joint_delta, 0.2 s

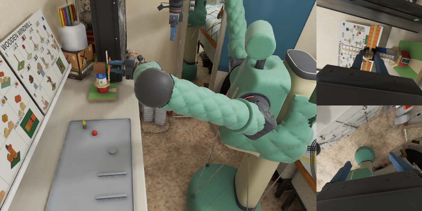R joints -12 133 47 124 -41 87 -125, 493 -228 1238, 0 0 -100, 0 -100 0, 110. L joints 125 30 -119 127 19 -89 25, 769 41 1144, 100 7 1, 1 0 -100, 32. Torso joints 526. Base. Camera 404 1045 1714, 9 -79 -61, -99 -15 5

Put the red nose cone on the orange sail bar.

L504501503520505483503500 B500500500
